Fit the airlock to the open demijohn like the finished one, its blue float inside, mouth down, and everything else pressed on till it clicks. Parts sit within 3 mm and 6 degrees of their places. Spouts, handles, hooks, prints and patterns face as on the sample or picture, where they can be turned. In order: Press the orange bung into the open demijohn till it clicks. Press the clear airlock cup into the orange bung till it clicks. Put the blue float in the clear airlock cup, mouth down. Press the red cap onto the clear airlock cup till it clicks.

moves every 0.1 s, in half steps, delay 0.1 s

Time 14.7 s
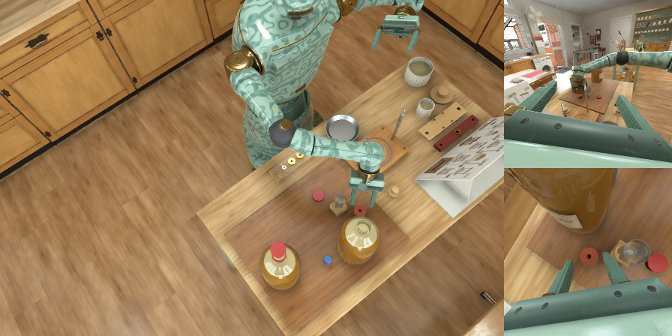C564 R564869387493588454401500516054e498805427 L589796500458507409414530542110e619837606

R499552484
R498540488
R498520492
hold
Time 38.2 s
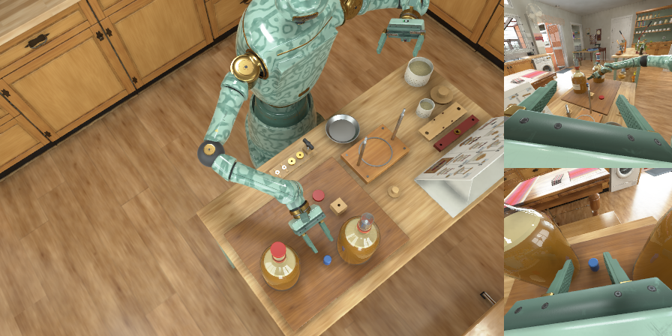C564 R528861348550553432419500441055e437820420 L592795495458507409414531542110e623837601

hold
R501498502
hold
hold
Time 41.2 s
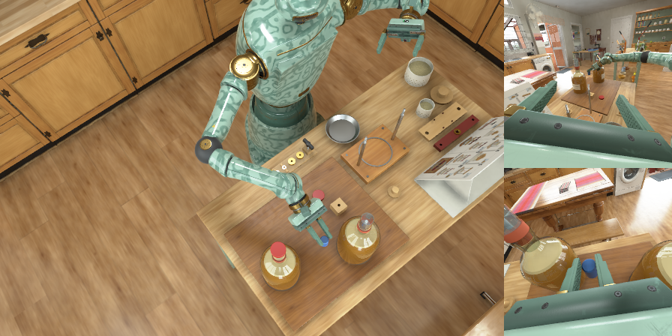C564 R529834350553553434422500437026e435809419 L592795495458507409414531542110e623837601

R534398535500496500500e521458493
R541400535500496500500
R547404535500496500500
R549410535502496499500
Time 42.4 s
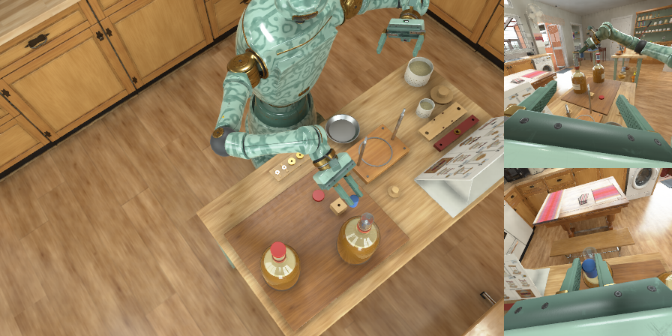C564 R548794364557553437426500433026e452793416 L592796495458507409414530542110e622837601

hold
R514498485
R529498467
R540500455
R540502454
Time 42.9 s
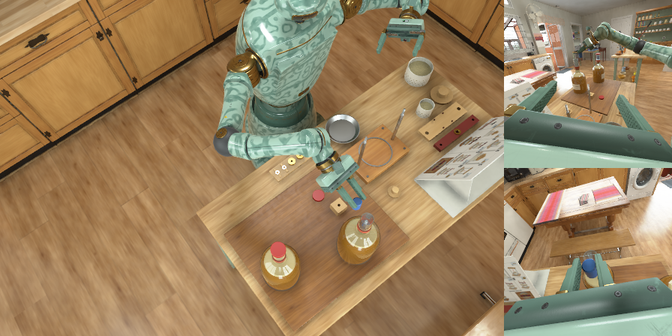C564 R552795360556554437426500433026e459792415 L592795495458507409414530542110e622837601

R529502465
R519502479
R508506491
R501510497
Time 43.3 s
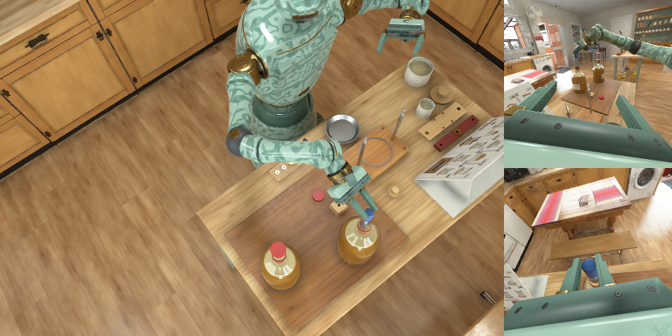C564 R558796353556553437426500433026e465793415 L592795495458507409414531542110e622837601

R498514501499500498500
R498516501
R498518501
R498518501
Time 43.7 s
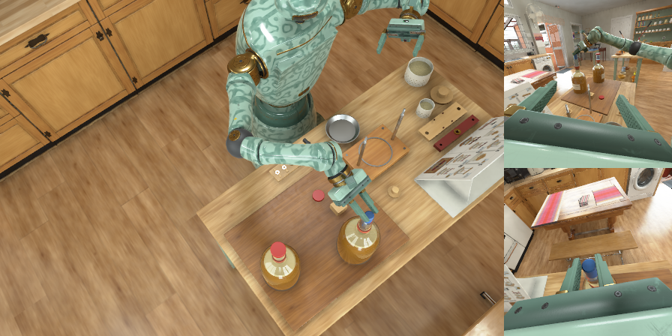C564 R558799353557553437426500433026e464795414 L592795495458507409414530542110e622837601

R498518501
R500514500
R501512502
R501512502
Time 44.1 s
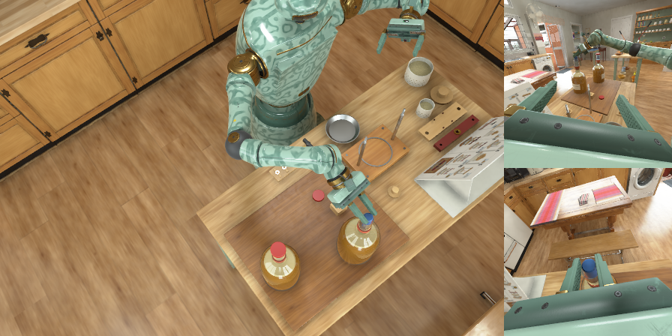C564 R558803353557553437426500433026e463797414 L592795495458507409414530542110e622837601

R498508501
R498502501
hold
hold
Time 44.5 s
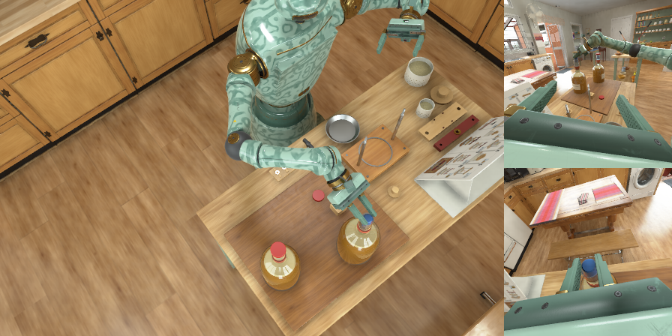C564 R558804353557553437426500433026e463797414 L592795495458507409414530542110e622837601

R500498500500500500512
hold
hold
R499498503
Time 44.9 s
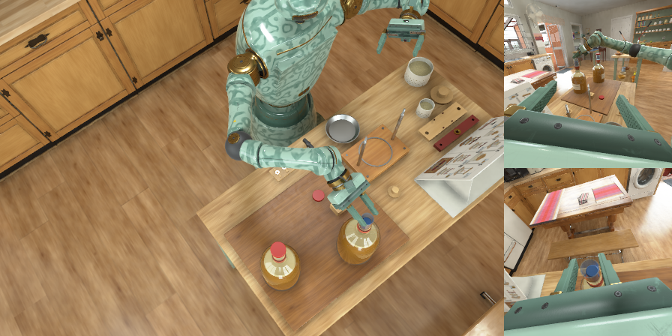C564 R558804353557553437426500433038e463797414 L592796495458507409414530542110e622837601

hold
hold
hold
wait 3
R492486509501496502537
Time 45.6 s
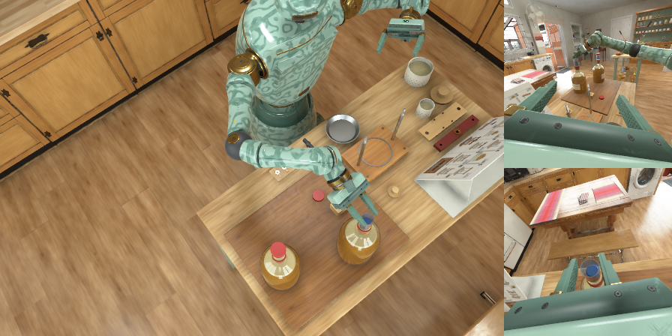C564 R558804353557553437426500433038e463797414 L592795495458507409414530542110e622837601

R486482521501492502500
R473504540501488502500e453500503
R463538554501486502500
R460564557501484504500
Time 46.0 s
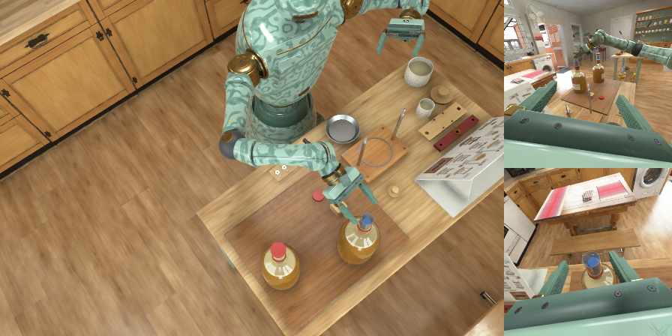C564 R553806360561554442431499428075e454798415 L592796495458507409414530542110e622837601

R462576558503484503500
R463582560503482503500
R461582561503482503500
R461582561503482503500
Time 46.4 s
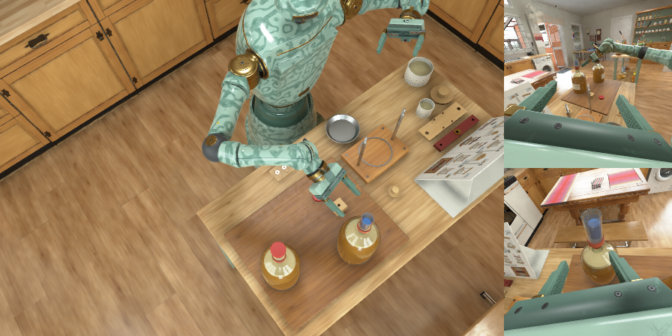C564 R545822373566556450440499420075e440805418 L592795495458507409414530542110e622837601

R461582561503482503500
R463582560503484503500
R462582558503484503500
R462580558501484504500
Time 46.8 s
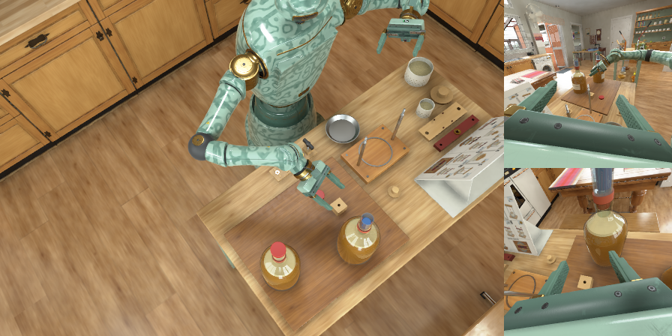C564 R536841387571559461452499412075e427811423 L592795495458507409414530542110e622837601

R462580558501484504500
R463582560503486503500
R462582558503486501500
R463576556503486501500
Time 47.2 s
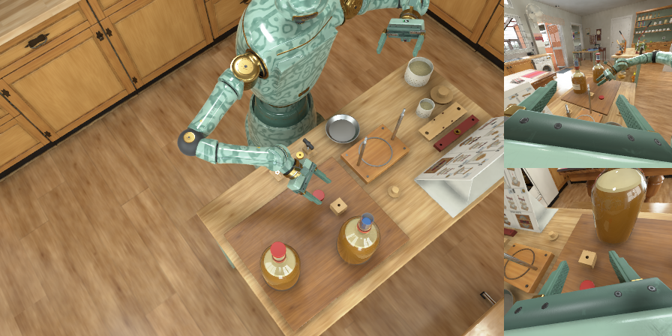C564 R529856398573560468460500408075e418813429 L592795495458507409414530542110e622837601

R466570551501488504500
R475552540501490504500
R483534526
R492516513500496500500
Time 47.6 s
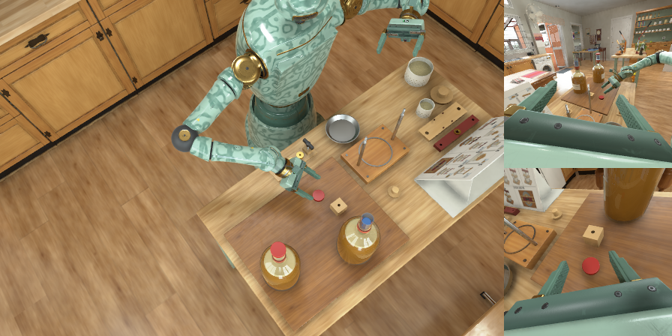C564 R524868406574561473467500406075e414813432 L592795495458507409414530542110e622837601

hold
hold
hold
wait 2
R506514498500500500490
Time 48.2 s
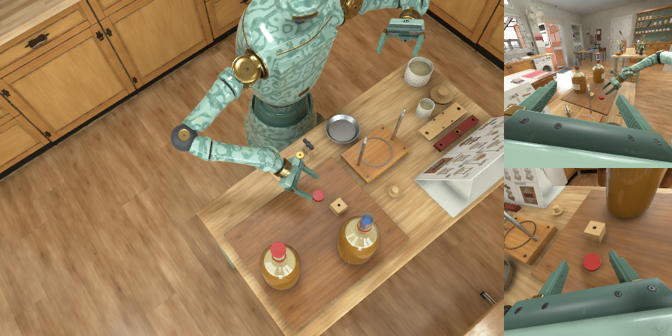C564 R523868407575561474467500405075e414813433 L592795495458507409414531542110e622837601

R513530494
R520544491e529520480
R524550488
R522544491
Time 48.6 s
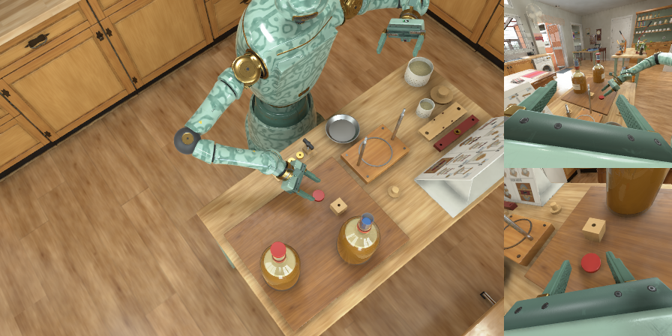C564 R527877405575561474468500405065e419817429 L592796495458507409414530542110e623837601

R515534495
R508516498
hold
R500500500
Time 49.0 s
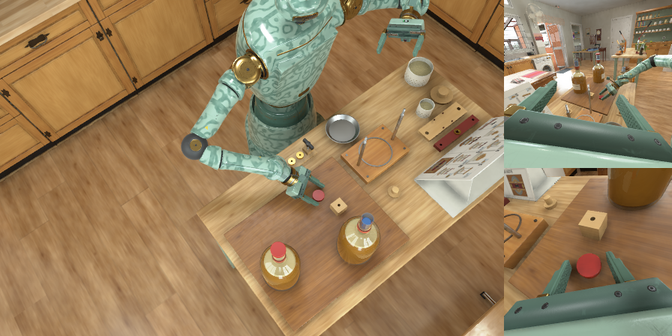C564 R530881404575561474468500405065e421820428 L592795495458507409414531542110e623837601

hold
R500498500500500500468
R500498500
hold
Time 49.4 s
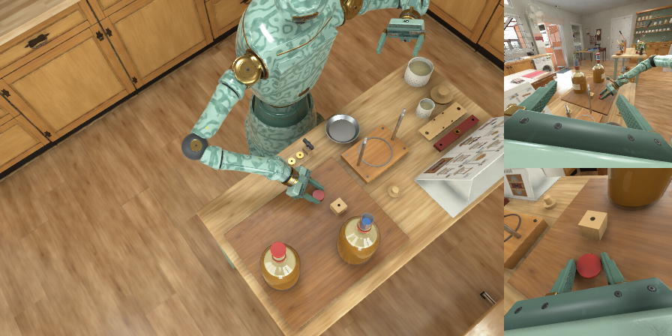C564 R530881404575561474468500405044e422820428 L592796495458507409414530542110e623837601

hold
R500496500
R500480500500504500500
R501460496500508500500
R506432486500514500500
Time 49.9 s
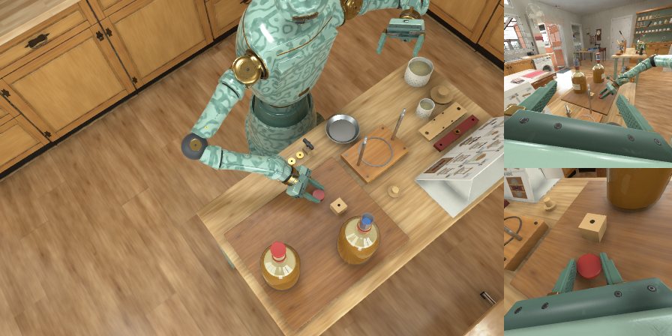C564 R530876403573561471464500407044e421819428 L592795495458507409414530542110e623837601

R512410473500518500500
R521400462500520500500
R527400453500522500500e529476478
R527400447500524500500
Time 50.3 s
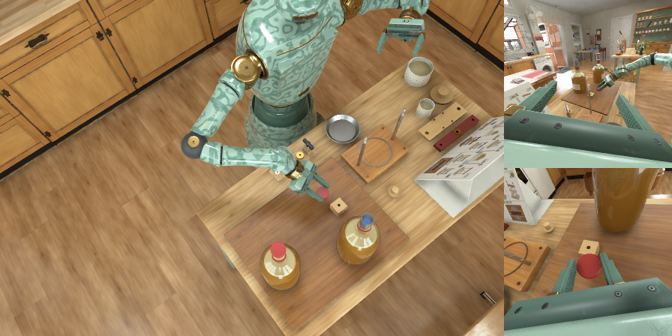C564 R535855394568561460450500413044e424815425 L592796495458507409414530542110e623837601

R526400445500526500500
R527402447500524500500
R529400447500524500500
R528400449500522500500
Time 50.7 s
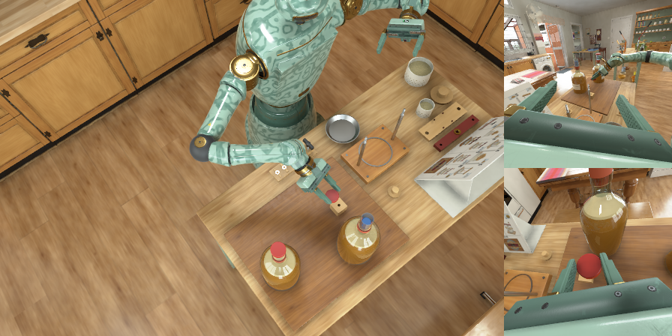C564 R541835382560562449435500424044e434810420 L592795495458507409414531542110e623837601

R528400449500522500500
R528400449500520500500e563452482
R528400449498520501500
R524404450497518499500
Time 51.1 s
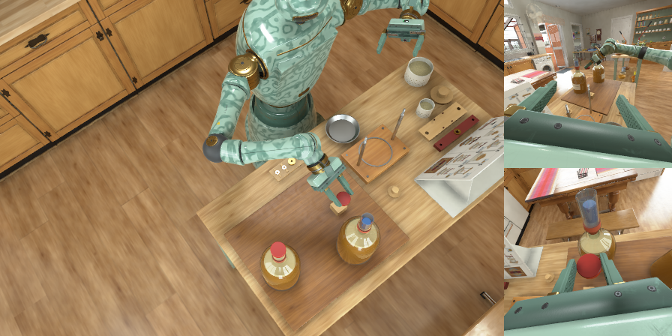C564 R546814371552562441425500434044e447801416 L592795495458507409414531542110e622837601

R523412455499518498500
R517430463499514498500
R512454477498510501500
R505478488
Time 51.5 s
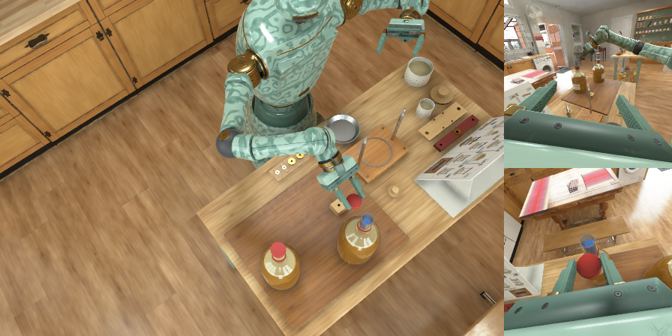C564 R550802365547562437419500441044e457793415 L592796495458507409414530542110e622837601

hold
R500498500
hold
hold
R510500484
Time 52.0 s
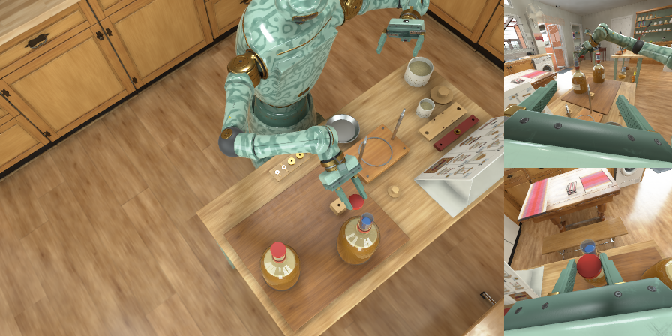C564 R550801364546561436419500441044e458793415 L592796495458507409414530542110e622837601

R522500465
R531500454
R533500453499500498500
R524502465
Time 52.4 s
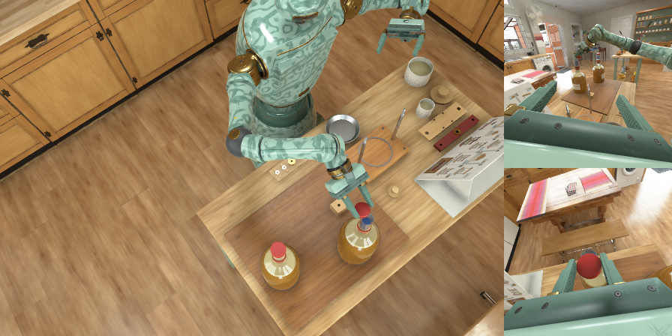C564 R557801355546562437419500441044e466793415 L592796495458507409414530542110e622837601

R514504479
R506506492
R501510497
R501514502
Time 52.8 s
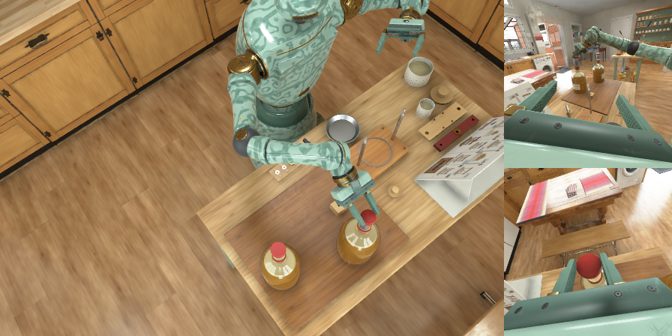C564 R558804353546561436419500441044e469794415 L592796495458507409414531542110e622837601

R500516500
R499520498503500501500
R499526498505500503500
R501528496505502503500
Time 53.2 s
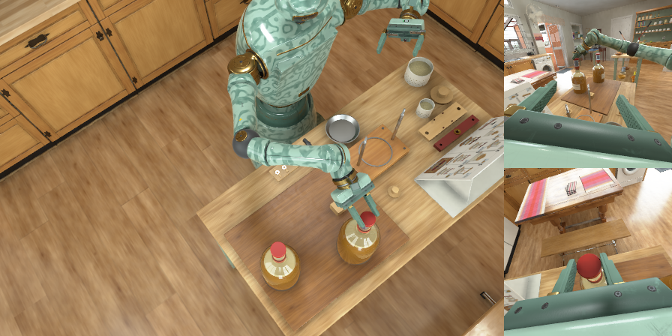C564 R558806353547562437419500441044e469795414 L592795496458507409414531542110e622837601

R501536496506502504500
R502536493
hold
hold
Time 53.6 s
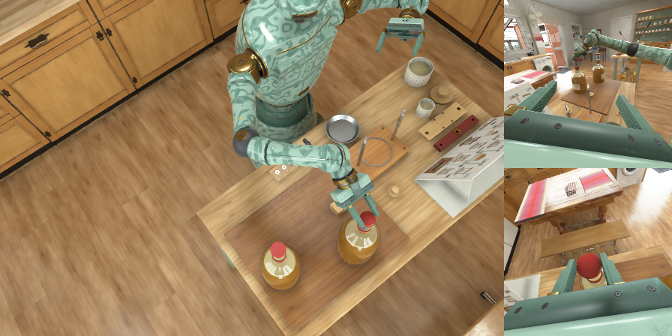C564 R558807353546562436419500441044e469796414 L592795496458507409414531542110e622837601

hold
R501524496505500503500
R499514498
R500504500503500501500
R501496502500500500500
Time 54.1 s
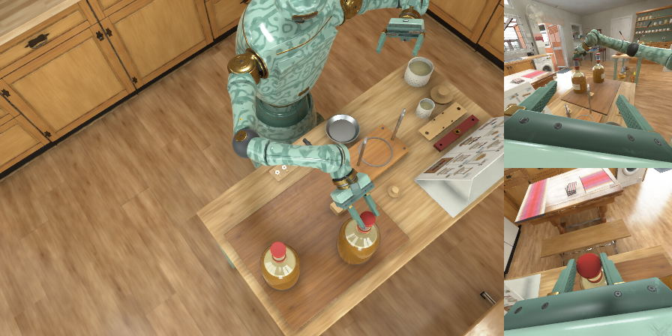C564 R558807353546562437419500441044e469796414 L592796495458507409414530542110e622837601

R501494502
hold
hold
R499494503497500499519
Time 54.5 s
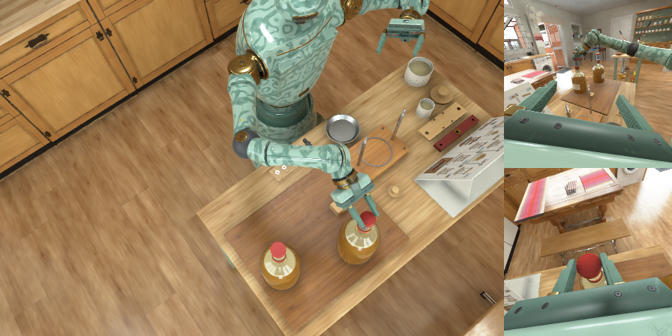C564 R558807353546562437419500441044e469795414 L592795495458507409414530542110e623837601

hold
hold
hold
R498494501
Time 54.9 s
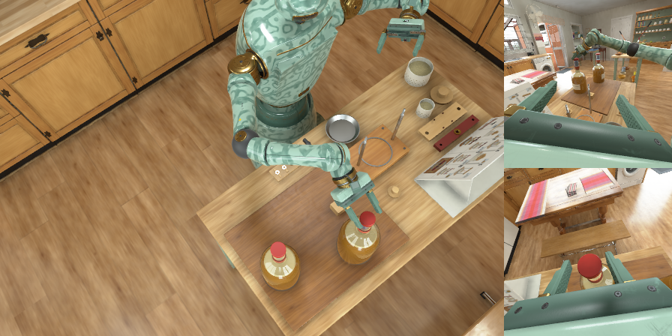C564 R558806353547561436419500441063e468795414 L592795495458507409414531542110e622837601

R494482506
R484468522
R471460539
R457458554
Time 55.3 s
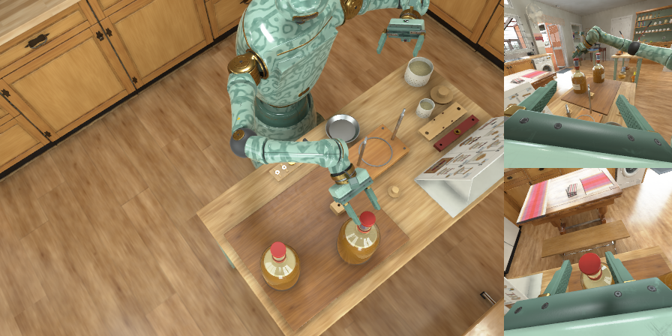C564 R554799358547561436419500441063e465793415 L592795495458507409414530542110e622837601

R448466565500500500500
R447472570
R449472565500500500500
R460474553
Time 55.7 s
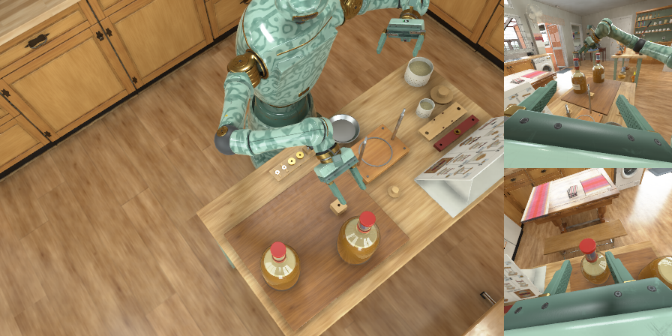C564 R543792372547560435419500441063e453790416 L592795495458507409414530542110e622837601

R472480536500500500500
R485488519
R494494508
R499498503
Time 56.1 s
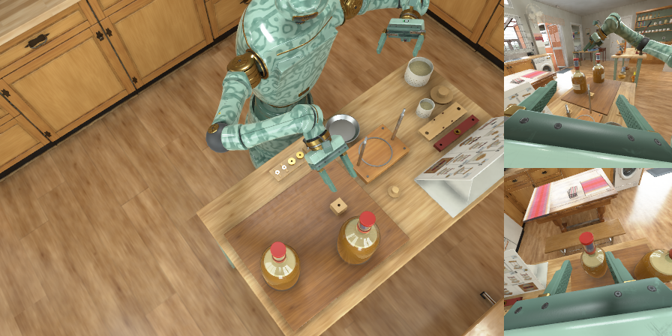C564 R540790376547560435419500441063e449788417 L592795495458507409414530542110e622837601

hold
hold
hold
hold
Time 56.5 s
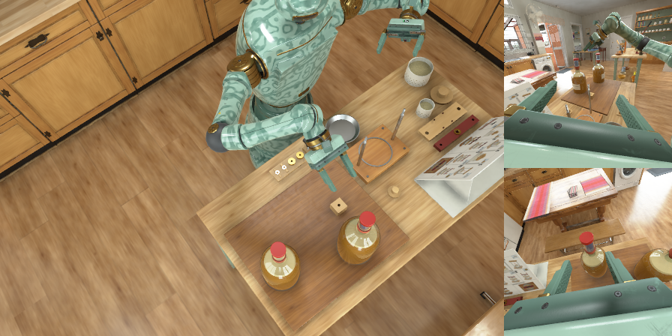C564 R540790376547560435419500441063e449788417 L592795495458507409414531542110e622837601

hold
hold
hold
hold
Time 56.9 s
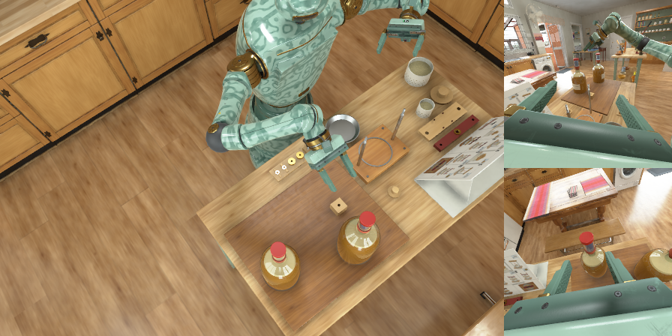C564 R540790376547560435419500441063e449788417 L592795495458507409414530542110e622837601

done
